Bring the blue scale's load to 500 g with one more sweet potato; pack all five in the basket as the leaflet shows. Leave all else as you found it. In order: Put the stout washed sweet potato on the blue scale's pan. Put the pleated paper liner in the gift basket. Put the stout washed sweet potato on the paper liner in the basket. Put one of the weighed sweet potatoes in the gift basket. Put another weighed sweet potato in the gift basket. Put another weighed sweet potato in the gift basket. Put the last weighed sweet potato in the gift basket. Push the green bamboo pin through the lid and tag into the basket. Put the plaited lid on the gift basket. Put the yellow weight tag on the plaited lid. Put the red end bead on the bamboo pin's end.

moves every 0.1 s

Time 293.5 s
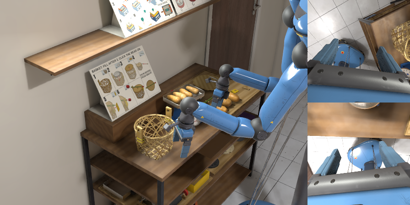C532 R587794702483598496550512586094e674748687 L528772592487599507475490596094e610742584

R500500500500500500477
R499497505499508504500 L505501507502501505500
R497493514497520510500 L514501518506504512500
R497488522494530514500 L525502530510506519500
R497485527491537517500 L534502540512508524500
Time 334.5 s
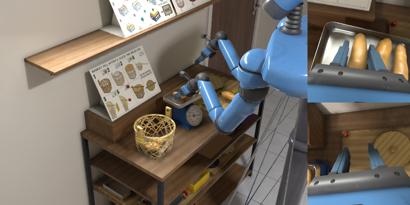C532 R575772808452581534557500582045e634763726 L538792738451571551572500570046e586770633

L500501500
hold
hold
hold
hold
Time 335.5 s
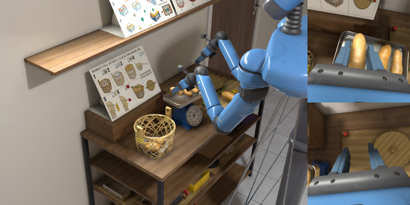C532 R575772808452581533557500582045e634763726 L532778730449572547568500573039e584769633

L469479448498491499500
L465485442498489499500
L464490441498488498500
L465497441498488498500
L466506440498488499500
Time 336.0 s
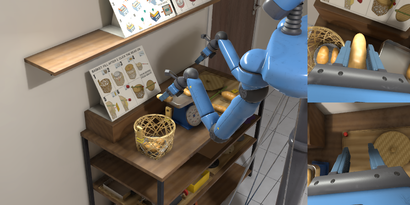C532 R575772808452581533557500582045e634763726 L515773702444575536554500584039e578774623

L468516442499487500500
L470526446500487500500
L476528454501489501500
L484523467501491501500
L491515481
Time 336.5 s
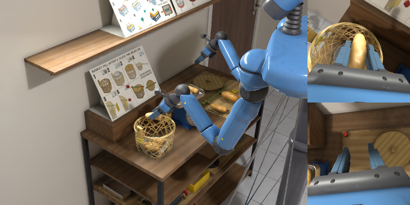C532 R575772808452581534557500582045e634763726 L499786675437575523534500594039e580779608

L496507492500498500500
hold
hold
hold
L502518499499500497500
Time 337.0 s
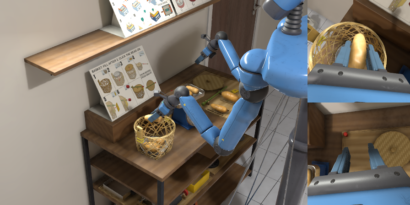C532 R575772808452581534557500582045e634763726 L498787674437575522533500594039e580780606

L503539498498500494500
L504552498497500491500
L504556497497499489500
L503546498498500492500
L502531499499500495500
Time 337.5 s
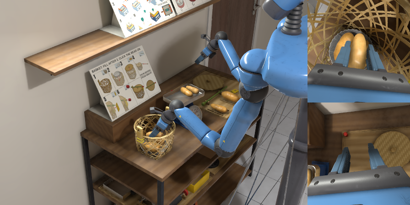C532 R575772808452581534557500582045e634763726 L500815673450585518533500594039e581781604

L502516500
L501506500500500500511
hold
hold
hold
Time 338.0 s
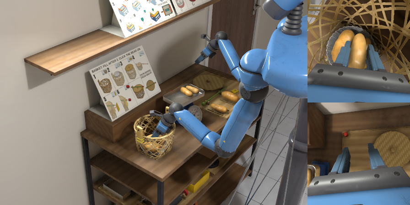C532 R575772808452581534557500582045e634763726 L500818673451585517533500595046e581781604

hold
hold
hold
hold
L500482500
L500463500
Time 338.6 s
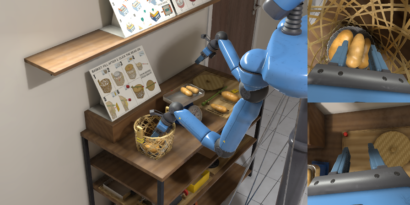C532 R575772808452581534557500582045e634763726 L500815673451585517533500595050e581781604

L500452501
L501448505501501501497
L505446517503502504500
L510449529505504506500
L518456540506507507500
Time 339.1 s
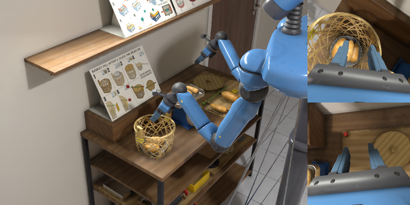C532 R575772808452581534557500582045e634763726 L503786680447582523536497593047e577778612

L526465547505509507500
L534477548503510506500
L540486548502511505500
L543494548501511504500
L544500548500511503500
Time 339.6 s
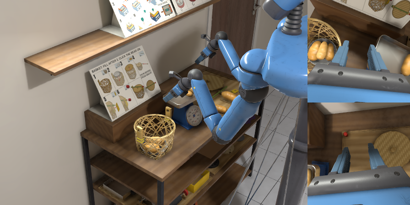C532 R575772808452581534557500582045e634763726 L523775706445574538554497584047e582775622

L544504547500511502500
L544506547500512502500
L543508546500511502500
L541508544501510502500
L533506535501508502500
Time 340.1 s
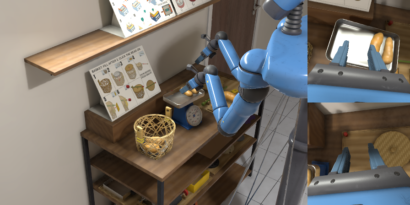C532 R575772808452581534557500582045e634763726 L548778732450572549570500572047e590771632

L523504524500506501500
L511502512
hold
hold
L500500499
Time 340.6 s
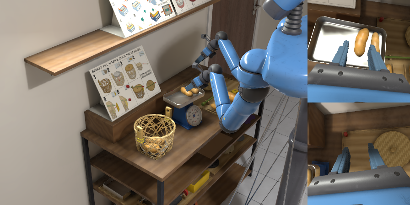C532 R575772808452581534557500582045e634763726 L555779738452571551574501568047e592769635

hold
hold
L497504505501509500497
L493509510501517500500
L490514512501512500500
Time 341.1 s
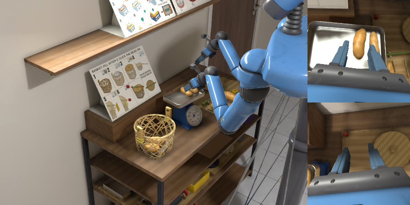C532 R575772808452581534557500582045e634763726 L553782741460571559583500556047e590770633

L490518513
L491520514500501500500
L492519513
L494513509
L497506504500500500482
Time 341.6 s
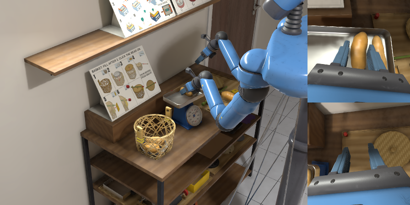C532 R575772808452581534557500582045e634763726 L549791748462571559584500555039e587768636

hold
hold
hold
L500498499500500500490
L499485498
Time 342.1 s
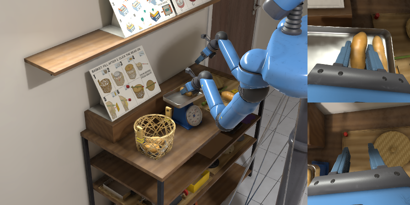C532 R575772808452581533557500582045e634763726 L548791747462571559584500554038e587768636

L497472495500499500500
L490468484500496500500
L483471471499494500500
L475477459499491499500
L469483450499489499500
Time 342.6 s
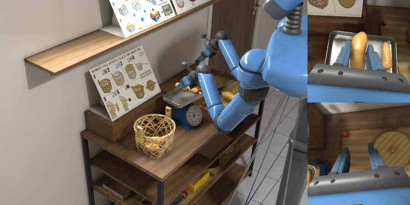C532 R575772808452581533557500582045e634763726 L539776733456572554577500563038e585769634

L467487446498489499500
L466491445498488499500
L466494444498487499500
L467497444499488500500
L467500444499488500500
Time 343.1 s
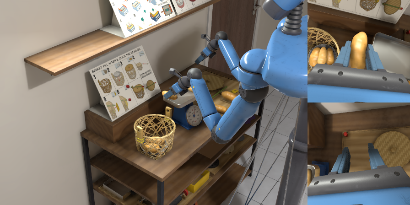C532 R575772808452581533557500582045e634763726 L520772703447574542562500579038e580775622

L466504444499487500500
L467512445499487500500
L469519447499487500500
L471523449500488500500
L473524453500488500500
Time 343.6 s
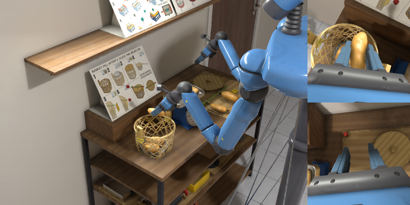C532 R575772808452581533557500582045e634763726 L501781674439574528541500591038e580780607

L479520463500490500500
L486514474500493500500
L493508487
hold
hold
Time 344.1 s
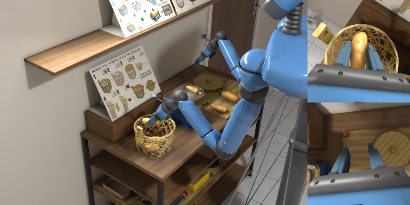C532 R575772808452581534557500582045e634763726 L495787665437574522533500594038e582781602

L501499500
L500502499
L500516499499500495500
L500532500497500490500
L501545501495499486500
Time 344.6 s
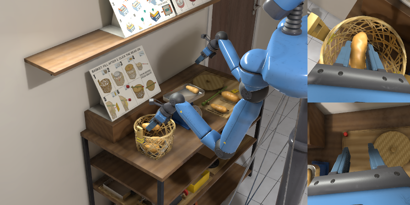C532 R575772808452581534557500582045e634763726 L496797665445581519533500594038e581781602

L501550500495499484500
L501540499497500488500
L502526499498500493500
L502514499
L501505500500500500511
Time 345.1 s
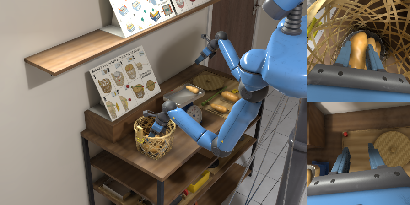C532 R575772808452581534557500582045e634763726 L496814665458590514532500595038e578780604

L501501500
L500500500
hold
hold
hold
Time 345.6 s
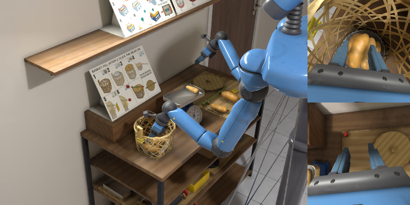C532 R575772808452581534557500582045e634763726 L496814665458590514532500595049e578780604

hold
hold
L501481500
L501462500
L505455501500502501500
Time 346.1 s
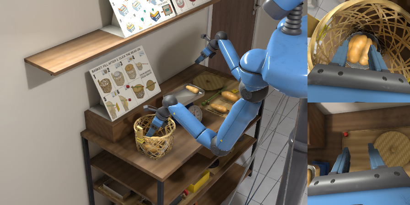C532 R575772808452581534557500582045e634763726 L496803665458589515533500594049e576779605

L513458503501503502491
L528465508502507505500
L544473514502511507500
L555481521502512508500
L557486528503513508500
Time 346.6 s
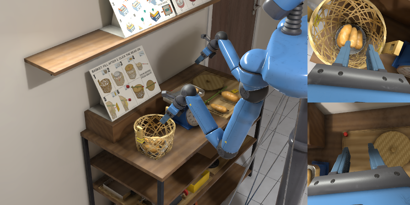C532 R575772808452581534557500582045e634763726 L518787672451583526549501587040e584781603

L552490538503512507500
L545492548504511506500
L539493556504510505500
L534494560504508504500
L532494562503507503500
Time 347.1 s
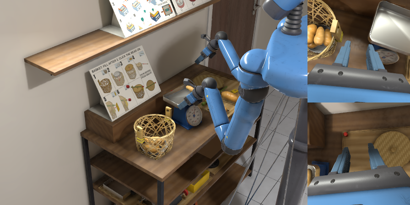C532 R575772808452581534557500582045e634763726 L542783700449576541564501577040e590781609

L531494562503507502500
L530493561503507502500
L530493561503507501500
L529494561502507501500
L527495559502507501500
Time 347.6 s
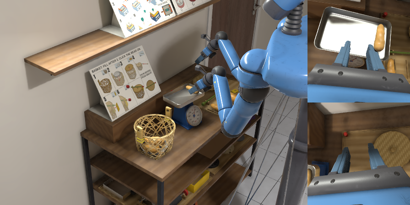C532 R575772808452581534557500582045e634763726 L558780730452572549572501569040e593772630

L522496548502506501500
L516497533
L508498517501502500500
hold
hold
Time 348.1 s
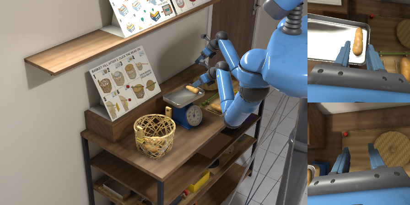C532 R575772808452581534557500582045e634763726 L566778746454571553576500565040e596766640

hold
L500500500
hold
L497505504498499498500
L491513510495498496500
